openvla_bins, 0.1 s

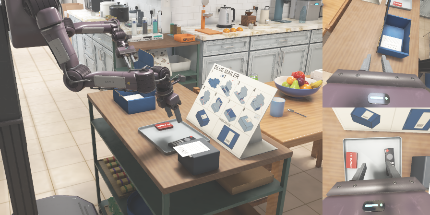R 56 39 1438, 30 79 53, 54 32 -78, 59. L -169 -240 1984, 40 89 -21, -80 23 -55, 30. Base. Camera 1545, -1 -93 -38

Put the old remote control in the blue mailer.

137 137 117 128 127 128 138 128 128 128 128 128 128 71 128 128 128
